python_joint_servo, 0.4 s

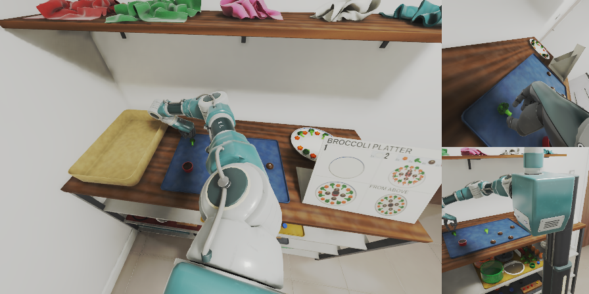R joints 63 69 -80 58 71 -104 149, 388 -615 64, 0 0 -100, -94 -35 0, 12, tips 15 28 124, 15 66 125, 6 44 74, -10 40 66, -21 39 60. Torso joints 781. Base. Head -76 48. Camera 72 -83 640, 16 -65 -75, -97 -24 0
arm.servo_j([1.100, 1.209, -1.398, 1.013, 1.231, -1.807, 2.594])
arm.gripper.move(0.012)
arm.move_thumb(0.015, 0.028, 0.124)
arm.move_index(0.015, 0.066, 0.125)
arm.move_middle(0.006, 0.044, 0.074)
arm.move_ring(-0.010, 0.040, 0.066)
arm.move_little(-0.021, 0.039, 0.060)
torso.move(0.781)
base.move(0.000, 0.000, 0.000)
head.move(-1.325, 0.837)

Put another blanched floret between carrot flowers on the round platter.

arm.servo_j([1.091, 1.181, -1.387, 0.964, 1.251, -1.819, 2.631])
arm.move_index(0.015, 0.065, 0.125)
arm.move_middle(0.006, 0.043, 0.074)
